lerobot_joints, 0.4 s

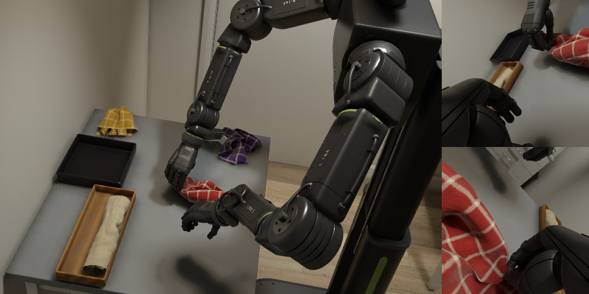R joints 64 18 -128 72 19 -1 42, 451 -21 52, 15 1 -99, 19 98 3, 0, tips 13 40 101, 18 50 105, 3 48 104, -11 45 102, -24 47 92. L joints 34 61 -92 114 -9 -35 74, 358 188 113, 6 -3 -100, -87 49 -6, 36, tips 12 -15 104, 18 -64 105, 3 -64 105, -11 -64 102, -23 -66 92. Torso joints 921. Base. Camera 286 1093 1111, 5 -78 -63, -98 -15 11
{"right_j1.pos": 63.7, "right_j2.pos": 18.1, "right_j3.pos": -128.0, "right_j4.pos": 71.7, "right_j5.pos": 18.8, "right_j6.pos": -1.4, "right_j7.pos": 42.3, "right_grip.pos": 0, "right_thumb_x.pos": 13.5, "right_thumb_y.pos": 39.8, "right_thumb_z.pos": 101.4, "right_index_x.pos": 17.7, "right_index_y.pos": 50.4, "right_index_z.pos": 105.2, "right_middle_x.pos": 3.4, "right_middle_y.pos": 48.1, "right_middle_z.pos": 103.9, "right_ring_x.pos": -10.6, "right_ring_y.pos": 45.5, "right_ring_z.pos": 102.3, "right_little_x.pos": -23.6, "right_little_y.pos": 47.3, "right_little_z.pos": 92.0, "left_j1.pos": 33.6, "left_j2.pos": 60.9, "left_j3.pos": -92.1, "left_j4.pos": 113.6, "left_j5.pos": -9.5, "left_j6.pos": -34.5, "left_j7.pos": 73.7, "left_grip.pos": 45, "left_thumb_x.pos": 12.3, "left_thumb_y.pos": -15.1, "left_thumb_z.pos": 104.1, "left_index_x.pos": 17.7, "left_index_y.pos": -64.0, "left_index_z.pos": 104.9, "left_middle_x.pos": 3.1, "left_middle_y.pos": -63.6, "left_middle_z.pos": 105.1, "left_ring_x.pos": -10.9, "left_ring_y.pos": -63.5, "left_ring_z.pos": 102.4, "left_little_x.pos": -22.8, "left_little_y.pos": -65.9, "left_little_z.pos": 92.1, "t1.pos": 921.5, "forward.pos": 0.0, "left.pos": 0.0, "turn_left.pos": 0.0}

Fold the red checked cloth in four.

{"right_j1.pos": 60.2, "right_j2.pos": 13.4, "right_j3.pos": -128.0, "right_j4.pos": 59.2, "right_j5.pos": 19.1, "right_j6.pos": 3.9, "right_j7.pos": 42.4, "right_grip.pos": 0, "right_thumb_x.pos": 15.7, "right_thumb_y.pos": 54.0, "right_thumb_z.pos": 93.9, "right_index_x.pos": 17.1, "right_index_y.pos": 38.7, "right_index_z.pos": 100.7, "right_middle_x.pos": 3.7, "right_middle_y.pos": 45.1, "right_middle_z.pos": 102.5, "right_ring_x.pos": -10.5, "right_ring_y.pos": 46.1, "right_ring_z.pos": 102.1, "right_little_x.pos": -23.5, "right_little_y.pos": 47.2, "right_little_z.pos": 92.0, "left_j1.pos": 33.6, "left_j2.pos": 60.9, "left_j3.pos": -92.1, "left_j4.pos": 113.6, "left_j5.pos": -9.5, "left_j6.pos": -34.5, "left_j7.pos": 73.7, "left_grip.pos": 45, "left_thumb_x.pos": 12.4, "left_thumb_y.pos": -14.8, "left_thumb_z.pos": 104.1, "left_index_x.pos": 17.7, "left_index_y.pos": -64.0, "left_index_z.pos": 104.9, "left_middle_x.pos": 3.1, "left_middle_y.pos": -63.6, "left_middle_z.pos": 105.1, "left_ring_x.pos": -10.8, "left_ring_y.pos": -63.1, "left_ring_z.pos": 102.3, "left_little_x.pos": -22.9, "left_little_y.pos": -66.1, "left_little_z.pos": 92.1, "t1.pos": 921.5, "forward.pos": 0.0, "left.pos": 0.0, "turn_left.pos": 0.0}
